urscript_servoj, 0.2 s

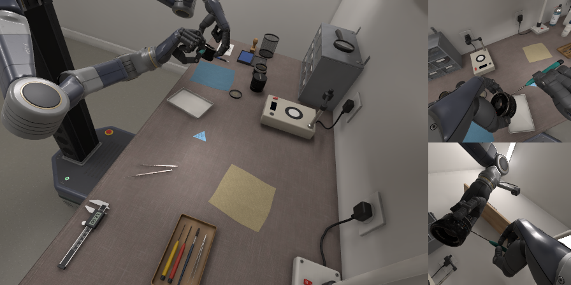R joints 33 69 -116 110 -64 -73 97, 516 12 258, 96 22 -15, 7 33 94, 0, tips 18 36 107, 19 54 108, 7 45 63, -10 43 56, -22 42 51. L joints 35 68 -51 100 63 -101 56, 495 107 219, -23 -36 -91, -97 0 25, 55, tips 15 -13 124, 24 -83 125, 6 -84 125, -10 -43 55, -22 -42 51. Torso joints 536. Camera 685 -605 596, -8 65 -75, 94 30 16
servoj([0.5723, 1.2052, -2.0228, 1.9229, -1.1209, -1.2681, 1.7010]) # right
rq_move(255) # right
set_thumb([0.018, 0.036, 0.107]) # right
set_index([0.019, 0.054, 0.108]) # right
set_middle([0.007, 0.045, 0.063]) # right
set_ring([-0.010, 0.043, 0.056]) # right
set_little([-0.022, 0.042, 0.051]) # right
servoj([0.6078, 1.1910, -0.8871, 1.7395, 1.0925, -1.7618, 0.9702]) # left
rq_move(109) # left
set_thumb([0.015, -0.013, 0.124]) # left
set_index([0.024, -0.083, 0.125]) # left
set_middle([0.006, -0.084, 0.125]) # left
set_ring([-0.010, -0.043, 0.055]) # left
set_little([-0.022, -0.042, 0.051]) # left
set_torso([0.536])

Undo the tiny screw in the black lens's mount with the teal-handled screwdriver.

servoj([0.5708, 1.1970, -2.0711, 1.8342, -1.3059, -1.2955, 1.8272]) # right
set_thumb([0.019, 0.042, 0.104]) # right
set_index([0.020, 0.045, 0.102]) # right
set_middle([0.007, 0.045, 0.064]) # right
servoj([0.6070, 1.1926, -0.8866, 1.7391, 1.0935, -1.7621, 0.9707]) # left
rq_move(150) # left
set_thumb([0.020, -0.055, 0.111]) # left
set_index([0.022, -0.061, 0.121]) # left
set_middle([0.007, -0.062, 0.120]) # left
set_ring([-0.010, -0.044, 0.055]) # left
set_little([-0.021, -0.042, 0.051]) # left
